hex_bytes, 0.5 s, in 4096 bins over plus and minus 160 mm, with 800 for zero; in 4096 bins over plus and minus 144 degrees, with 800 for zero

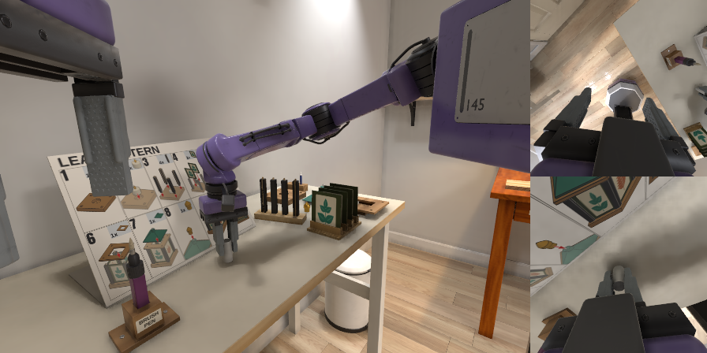R -100 283 551, 0 100 0, 89 0 45, 21. L -122 42 150, 0 100 0, -2 0 100, 94. Base. Camera 319, -1 22 98, 100 5 0

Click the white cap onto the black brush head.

6C963432280580072CFF2800800800800800800000800800800
